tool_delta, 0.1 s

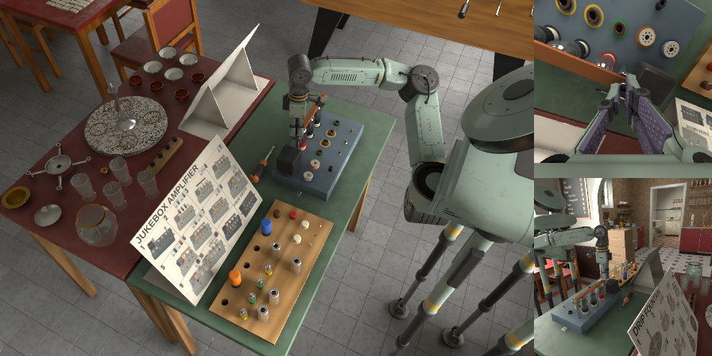R 80 1028 989, 0 100 0, -8 0 -100, 7. Base. Camera 1189, -1 79 61, 100 2 0

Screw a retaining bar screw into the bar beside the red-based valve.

R501497500500500559498 B500500500
